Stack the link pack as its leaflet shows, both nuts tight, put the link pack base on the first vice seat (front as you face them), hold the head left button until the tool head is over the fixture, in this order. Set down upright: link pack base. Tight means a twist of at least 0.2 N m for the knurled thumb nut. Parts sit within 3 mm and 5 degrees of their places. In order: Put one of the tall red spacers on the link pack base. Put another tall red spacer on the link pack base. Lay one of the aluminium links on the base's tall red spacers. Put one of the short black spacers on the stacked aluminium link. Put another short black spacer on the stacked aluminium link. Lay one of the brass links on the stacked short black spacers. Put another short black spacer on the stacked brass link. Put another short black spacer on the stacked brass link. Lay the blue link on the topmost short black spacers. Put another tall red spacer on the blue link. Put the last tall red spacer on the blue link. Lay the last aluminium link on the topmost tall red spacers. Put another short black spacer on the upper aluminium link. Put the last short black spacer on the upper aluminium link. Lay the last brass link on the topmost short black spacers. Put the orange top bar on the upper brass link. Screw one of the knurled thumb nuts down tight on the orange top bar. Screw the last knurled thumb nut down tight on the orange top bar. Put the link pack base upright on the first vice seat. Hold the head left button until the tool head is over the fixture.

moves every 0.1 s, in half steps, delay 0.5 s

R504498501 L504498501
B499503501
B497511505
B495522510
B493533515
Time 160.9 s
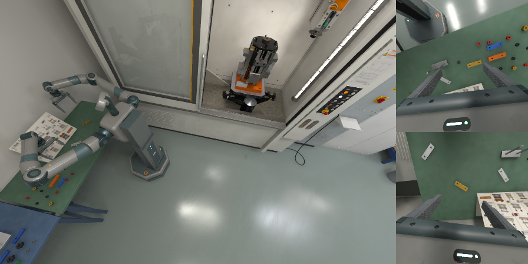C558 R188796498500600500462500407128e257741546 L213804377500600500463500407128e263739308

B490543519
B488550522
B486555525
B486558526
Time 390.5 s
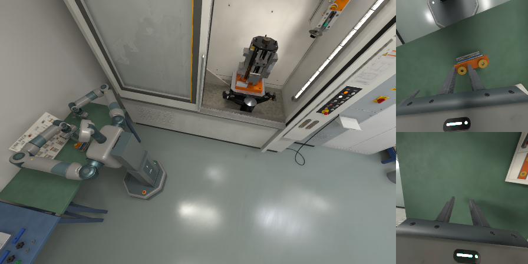C558 R212847486500600500402500520046e280767536 L221832424500600500480500402036e209752341

L503498496500358500500e511468506
L500496498502358500500
L503498496500356500500
L502498498500356500500e516462511
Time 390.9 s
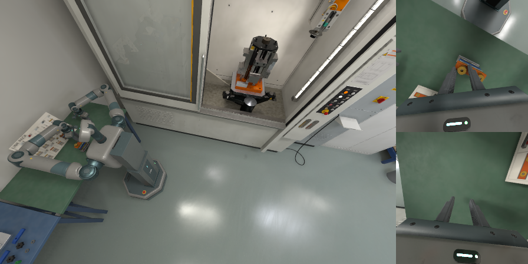C558 R212847486500600500402500520046e280767536 L220832424500600500556500417036e210747341

L502498498500356500500
L500496498500358500500
L500496498502358500500
L501498496502358500500e522458514
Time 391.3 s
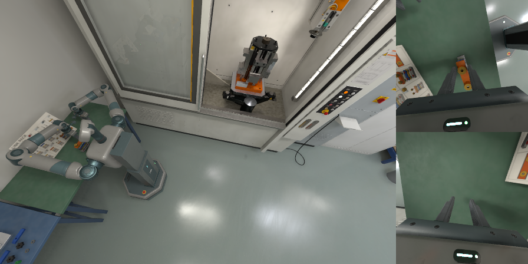C558 R212847486500600500402500520046e280767536 L220832424500600500598500480036e212742342

L503498496500356500500
L503498496500356500500
L502496498500356500500
L500496498500358500500
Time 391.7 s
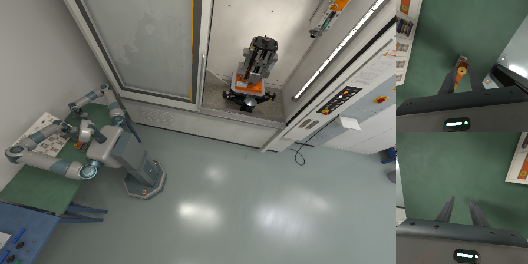C558 R212847486500600500402500520046e280767536 L221832424500600500583500556036e215735344

L500498498500358500500e537452530
L500498498500358500500
L500498498500358500500
L502496498500364500500
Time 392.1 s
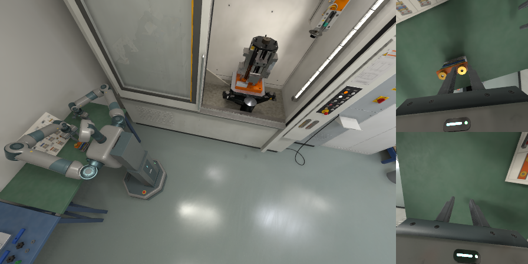C558 R212847486500600500402500520046e280767536 L221832424500600500519500598036e220728347

L501496496500400500500
L501498496500442500500
hold
hold
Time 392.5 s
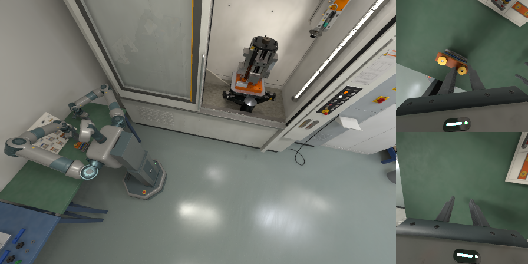C558 R212847486500600500402500520046e280767536 L221832424500600500445500583036e226719352

hold
hold
L502498498500500500478
hold
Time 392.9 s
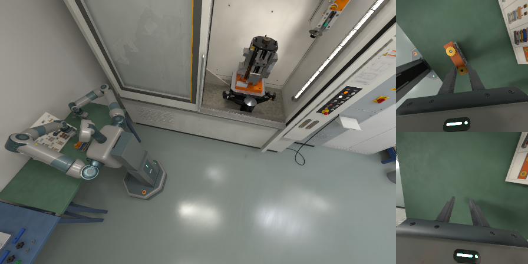C558 R212847486500600500402500520046e280767536 L221832424500600500415500552036e230715355

hold
hold
L502498498500508500500
L502498498500544500500
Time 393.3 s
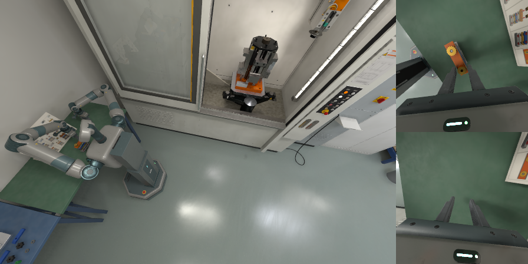C558 R212847486500600500402500520046e280767536 L221832424500600500414500551026e230715355

L502498498500586500500
L502498498500618500500
L502498498502632500500
L502498498502638500500
L502498498502640500500
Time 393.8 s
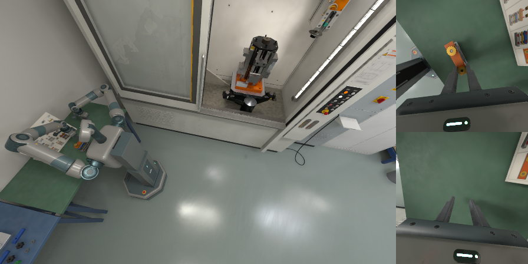C558 R212847486500600500402500520046e280767536 L221832424500600500417500556026e230715354

L502498498500640500500
L502498498500642500500
L502498498500642500500e469552482
L502498498500642500500
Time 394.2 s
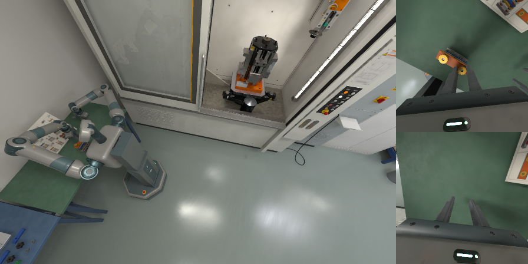C558 R212847486500600500402500520046e280767536 L220832424500600500471500596026e223723350

L503498496500642500500
L503498496500640500500
L503498496500642500500e478546488
L503498496500642500500
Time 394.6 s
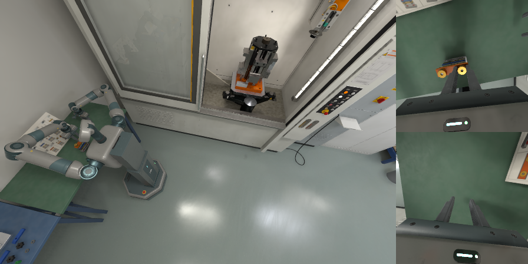C558 R212847486500600500402500520046e280767536 L220832424500600500546500589026e218731346

L503498496500642500500
L501498496500642500500
L501498496500640500500e487538495
L501498496500640500500
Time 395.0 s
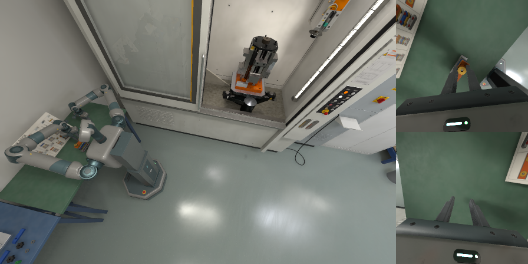C558 R212847486500600500402500520046e280767536 L221832424500600500595500531026e214738343

L501498496500642500500
L500498498500642500500
L500498498500642500500e490534498
L500498498500642500500
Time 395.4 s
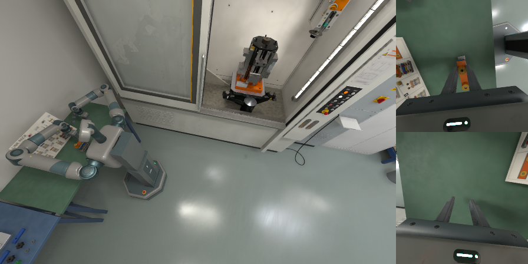C558 R212847486500600500402500520046e280767536 L221832424500600500589500455026e211745342

L500498498500642500500
L500498498500642500500
L503498496500642500500e494528501
L503498496502642502500
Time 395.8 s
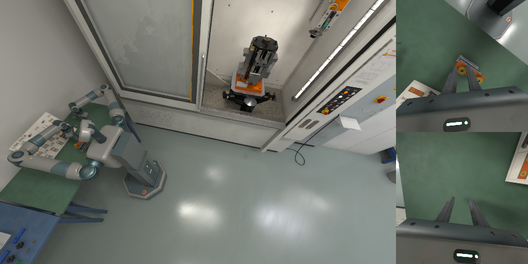C558 R212847486500600500402500520046e280767536 L221832424500600500532500405026e210750341

L502498498502642502500
L500498498500634500500
L500498498500598500500
hold
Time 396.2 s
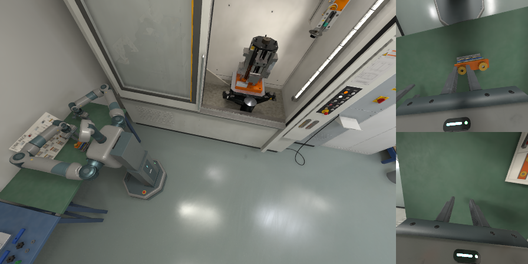C558 R212847486500600500402500520046e280767536 L221832424501600500457500410026e208755340

hold
hold
hold
L502498498500502500500
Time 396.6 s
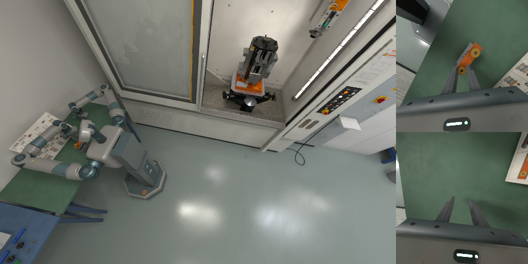C558 R212847486500600500402500520046e280767536 L221832424500600500408500461026e208758340

hold
hold
L502498498500500500510
hold
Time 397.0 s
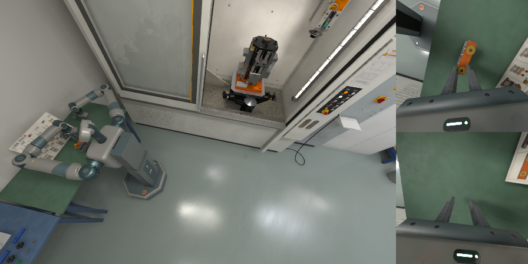C558 R212847486500600500402500520046e280767536 L221832424500600500405500470026e207759340

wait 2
L501498496500494500500
L501498496500456500500e502490500
L501498496500414500500
L502498498500382500500
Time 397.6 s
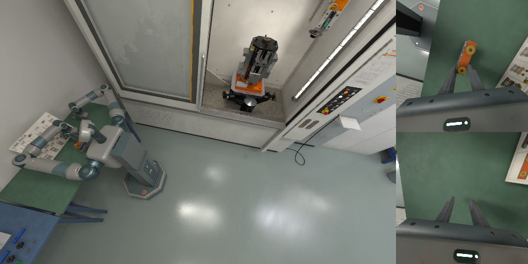C558 R212847486500600500402500520046e280767536 L221832424500600500404500470036e207759340

L502498498500366500500
L502498498500360500500e505476503
L500498498500358500500
L501498496500358500500
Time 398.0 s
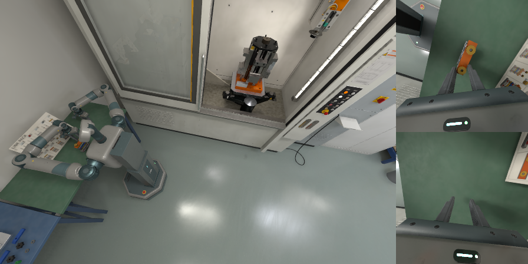C558 R212847486500600500402500520046e280767536 L220832424500600500408500460036e208758340

L503498496502358500500
L503498496500356500500e507472504
L502498498500356500500
L502498498500356500500
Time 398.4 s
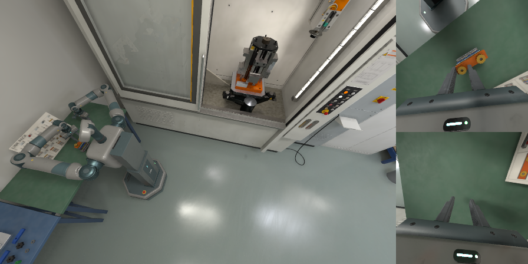C558 R212847486500600500402500520046e280767536 L221832424500600500458500409036e209754341

L502498498500358500500e511468506
L503498496500358500500
L500498498502358500500
L500498498500356500500
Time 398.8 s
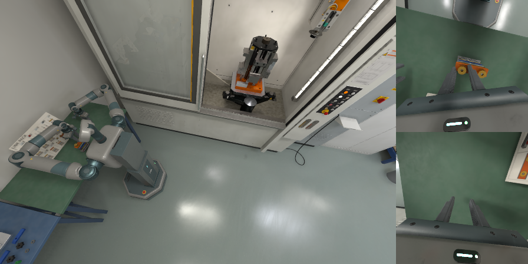C558 R212847486500600500402500520046e280767536 L221832424500600500534500406036e210749341

L500498498500356500500e515464509
L502498498500356500500
L503498496500358500500
L503498496500358500500
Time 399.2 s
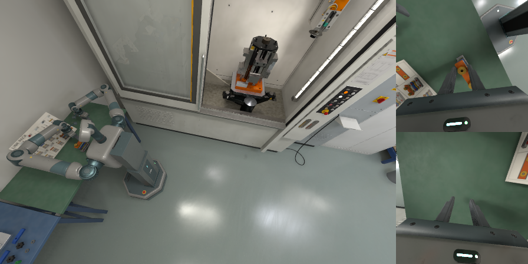C558 R212847486500600500402500520046e280767536 L221832424500600500591500458036e212744342

L501496496500358500500e522458514
L500498498500356500500
L500496498500356502500
L502498498500356500500
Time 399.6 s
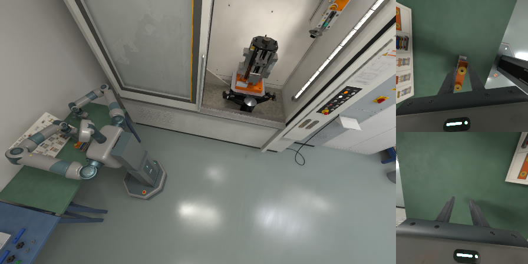C558 R212847486500600500402500520046e280767536 L221832424500600500594500534036e214737344

L502498498500358500500
L502498498500358500500
L501498496500358500500e540450532
L501498496500358500500
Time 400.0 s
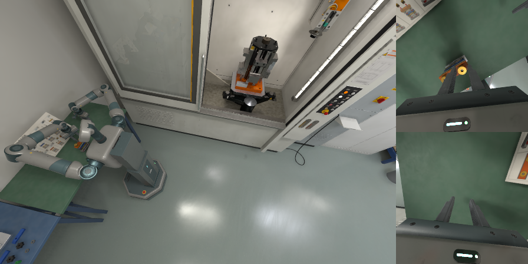C558 R212847486500600500402500520046e280767536 L221832424501600500542500591036e218730346

L501498496500364500500
L500496498500400500500
L500496498500442500500
hold
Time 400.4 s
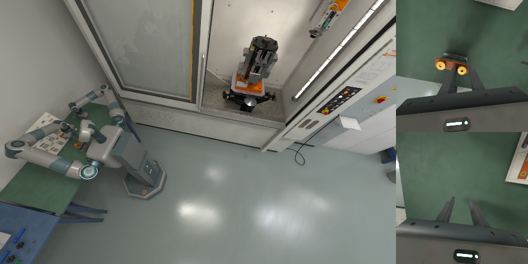C558 R212847486500600500402500520046e280767536 L221832424500600500466500594036e223723350

hold
hold
hold
L502498498500500502478
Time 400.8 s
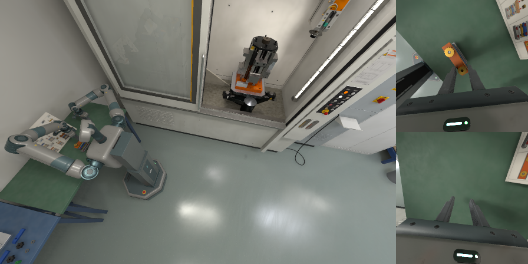C558 R212847486500600500402500520046e280767536 L221832424500600500415500552036e229716354

hold
hold
L502500498500500500500
L502500498500508500500
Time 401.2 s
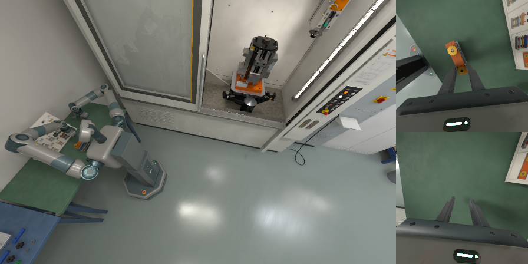C558 R212847486500600500402500520046e280767536 L220832424500600500412500547036e230715354

L502500498500544500500
L502500498500586500500
L502500498500618500500
L502500498500634500500
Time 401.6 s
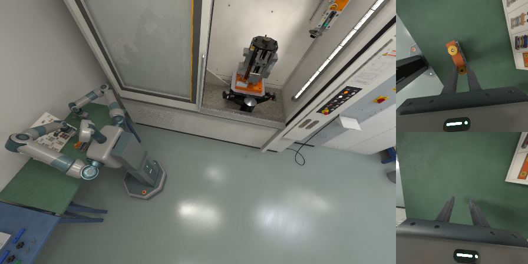C558 R212847486500600500402500520046e280767536 L220832424500600500412500547026e230715355

L502500498500640500500
L502500498500644500500
L502500498500644498500
L502500498500644498500
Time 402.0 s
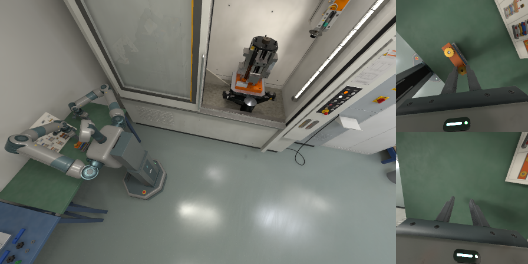C558 R212847486500600500402500520046e280767536 L220832424500600500433500575026e227719352

L502500498500644498500
L503500496500644500500e471552482
L503500496500644500500
L503500496500644500500
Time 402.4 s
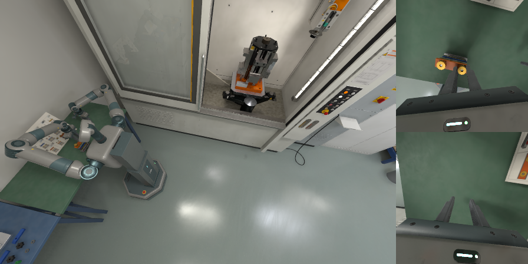C558 R212847486500600500402500520046e280767536 L220832424499600500504500600026e220727347

L502500498500642500500
L502500498500642500500e480546490
L502500498500642500500
L503500496500642500500
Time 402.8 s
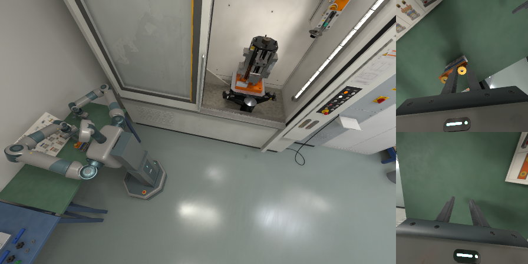C558 R212847486500600500402500520046e280767536 L221832424500600500574500567026e215735344

L503500496500644500500
L501500496500644500500e487538493
L501500496500644500500
L500500498500642500500
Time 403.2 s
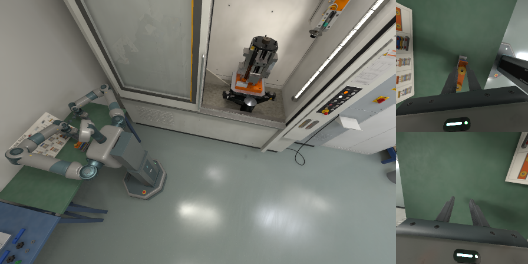C558 R212847486500600500402500520046e280767536 L221832424500600500600500496026e212742342

L500500498500642500500
L500500498500642500500e492530498
L500500498500644500500
L502500498500644500500
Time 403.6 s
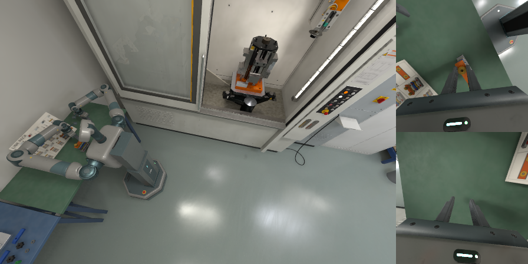C558 R212847486500600500402500520046e280767536 L221832424500600500567500426026e210748341

L502500498500642500500
L500500498500642500500
L500500498500642500500e494526499
L500500498502636500500
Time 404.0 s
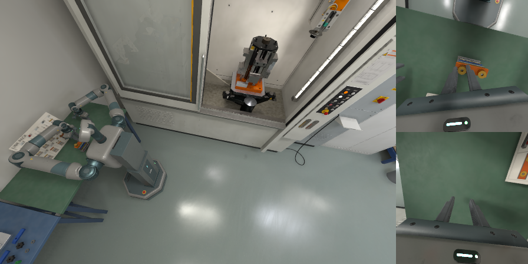C558 R212847486500600500402500520046e280767536 L221832424500600500496500400026e209752341

L502500498502600500500
L502500498502558500500
hold
hold
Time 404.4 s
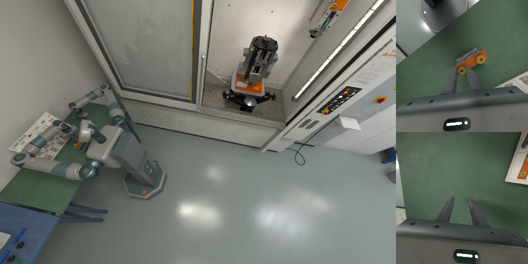C558 R212847486500600500402500520046e280767536 L221832424500600500427500432026e208757340

hold
hold
L502500498500500500510
hold
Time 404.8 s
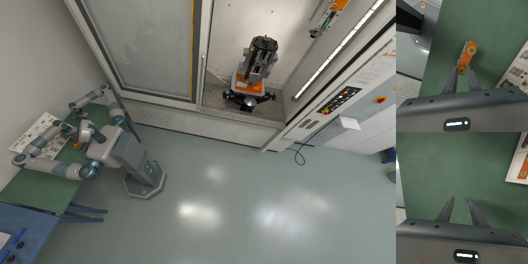C558 R212847486500600500402500520046e280767536 L221832424500600500405500469026e207759340

hold
hold
L501498496502492500500
L501498496502456500500
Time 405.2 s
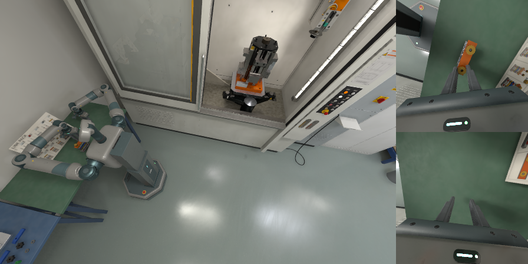C558 R212847486500600500402500520046e280767536 L221832424500600500405500470031e207759340

L501498496500414500500
L502498498500382500500e505478505
L502498498500366500500
L502498498500360500500
L503498496500358500500
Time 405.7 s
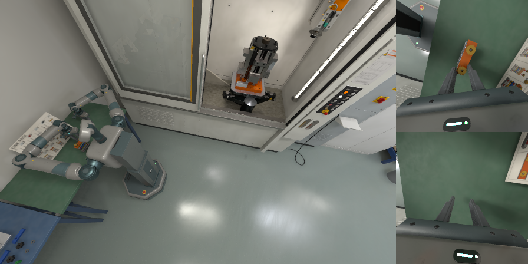C558 R212847486500600500402500520046e280767536 L221832424500600500405500468036e207759340

L503498496500358500500
L500498498500358500500e507476505
L500498498500356500500
L500496498502356500500
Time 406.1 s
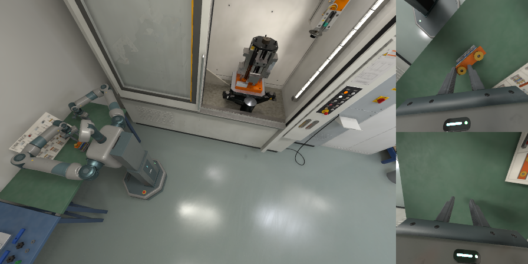C558 R212847486500600500402500520046e280767536 L220833424500600500441500419036e208755340

L502498498502356500500e509470504
L503496496502358500500
L503498496500358500500
L502498498500358498500
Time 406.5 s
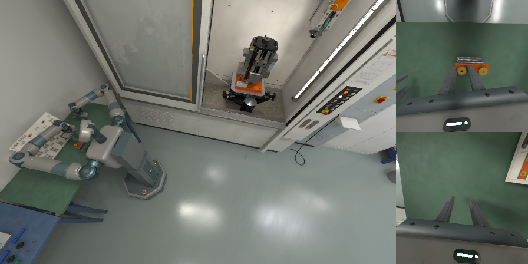C558 R212847486500600500402500520046e280767536 L220833424500600500515500401036e209751341

L500498498500356500500e512468511
L502498498500356500500
L500498498500356500500
L502498498502358500500e518460512
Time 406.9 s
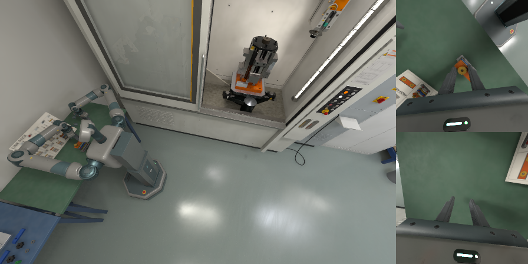C558 R212847486500600500402500520046e280767536 L221832424500600500581500441036e211746341

L501498496502358500500
L503498496500358500500
L503498496500356500500
L502496498500356500500
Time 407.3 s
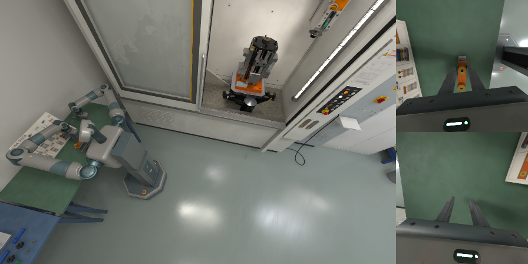C558 R212847486500600500402500520046e280767536 L221832424500600500599500516036e213740343

L500498498500356500500e528454522
L500498498500358500500
L500498498500358500500
L502498498500358500500
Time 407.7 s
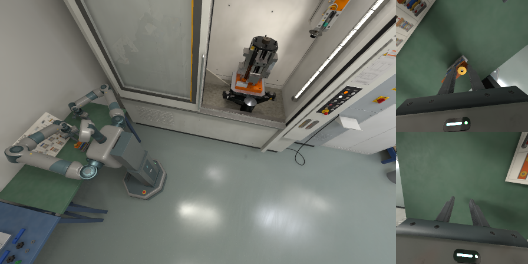C558 R212847486500600500402500520046e280767536 L221833424500600500559500581036e216733345

L503496496500356500500
L503496496500364500500
L500496498500400500500
L500498498
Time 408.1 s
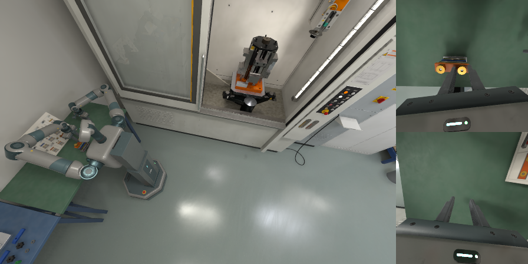C558 R212847486500600500402500520046e280767536 L221833424500600500484500599036e221725348

hold
hold
hold
hold
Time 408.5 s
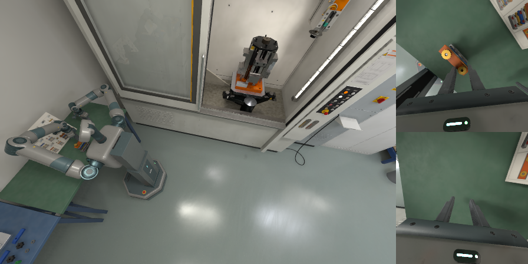C558 R212847486500600500402500520046e280767536 L221832424500600500420500560036e227718353

L503498496500500500478
hold
hold
hold
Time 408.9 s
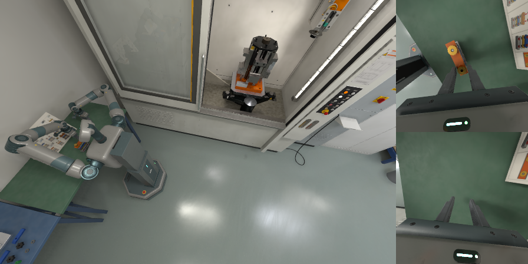C558 R212847486500600500402500520046e280767536 L220832424500600500412500547036e228717354

L502498498500506500500
L502498498500544500500
L502498498500586500500
L502498498500618500500
